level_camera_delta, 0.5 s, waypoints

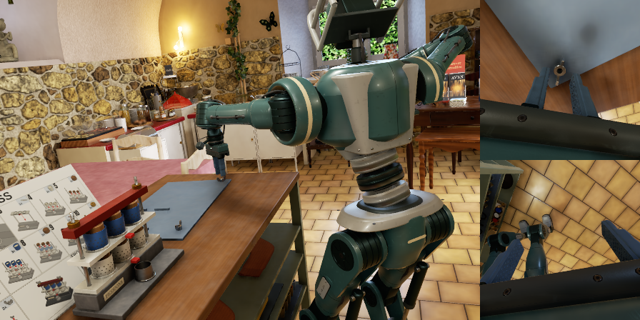R 493 359 1535, 0 100 0, 91 0 41, 110. L -138 434 1545, 0 100 0, -54 0 84, 30. Base. Camera 1341, -3 25 97, 99 13 0

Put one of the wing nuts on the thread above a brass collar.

R500500500 L500526499500502500500 B500500500
